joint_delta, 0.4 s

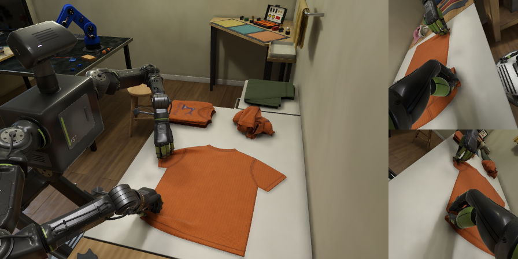R joints 68 59 -78 114 101 -56 -40, 389 -142 14, 0 5 -100, 7 100 5, 0, tips 16 43 121, 21 59 124, 4 58 124, -12 56 122, -28 58 109. L joints 56 69 -69 134 80 -53 -7, 330 156 17, -1 -1 -100, -38 93 -1, 0, tips 15 -53 119, 23 -58 127, 2 -53 125, -12 -48 122, -28 -50 109. Torso joints 323. Base. Camera 729 -707 776, -23 80 -56, 96 27 -2

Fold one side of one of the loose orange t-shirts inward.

R498499497498498499499505t500498501i500499500m500501501r500500500l500499500 L499499499499498499500500t505479487i496527488m502509496r500500500l500500500 B500500500
